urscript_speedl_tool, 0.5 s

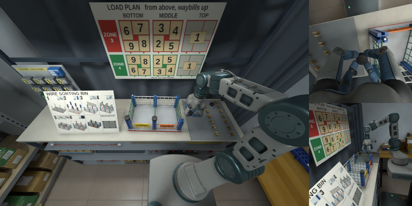R 237 546 386, 0 100 1, -57 -1 82, 28, tips 0 -20 156, 26 0 157, 0 26 157, -21 0 155. Base. Camera 1551, 0 76 65, 100 0 0

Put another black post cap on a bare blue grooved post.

speedl(in_tool([0.147, -0.003, -0.050, 0.00, 0.00, 0.00]), a=5)
rq_move(235)
set_thumb([0.000, 0.000, 0.000])
set_index([0.000, 0.000, 0.000])
set_middle([0.000, 0.000, 0.000])
set_ring([0.000, 0.000, 0.000])
set_base([0.000, 0.000, 0.000])
